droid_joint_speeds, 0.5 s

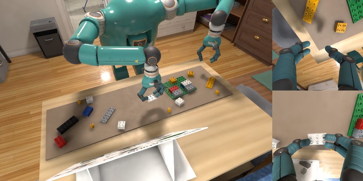R joints 111 57 -76 99 94 -86 -27, 524 -114 850, 1 1 -100, -6 100 1, 34, tips 0 -26 130, 12 25 130, -12 25 130. L joints 87 93 -53 125 -82 88 -69, 419 303 874, 0 0 -100, -55 -83 0, 40, tips 0 29 146, 12 -28 147, -12 -28 147. Torso joints 377. Base. Camera 1004 -380 1436, -67 26 -70, 41 91 -5

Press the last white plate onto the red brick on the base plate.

[0.16, -0.65, -0.04, -0.25, -0.02, 0.00, 0.41, 0.85, 0.000, 0.000, 0.000, 0.000, 0.000, 0.000, 0.000, 0.000, 0.000, 0.00, 0.00, 0.00, 0.00, 0.00, 0.00, 0.00, 0.68, 0.000, 0.000, 0.000, 0.000, 0.000, 0.000, 0.000, 0.000, 0.000, 0.001, 0.000, 0.000, 0.000]
